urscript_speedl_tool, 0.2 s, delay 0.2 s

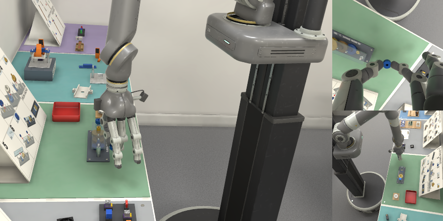R -93 639 1091, -1 100 0, 52 0 -85, 16, tips 0 -22 175, 30 94 176, 0 17 177, -30 94 177. Camera 1502, 4 43 90, 100 -10 0

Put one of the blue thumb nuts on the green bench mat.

speedl(in_tool([0.033, 0.069, 0.012, 0.00, -0.01, 1.86]), a=5)
rq_move(253)
set_thumb([0.000, 0.000, 0.000])
set_index([0.000, 0.000, 0.000])
set_middle([0.000, 0.000, 0.000])
set_ring([0.000, 0.000, 0.000])
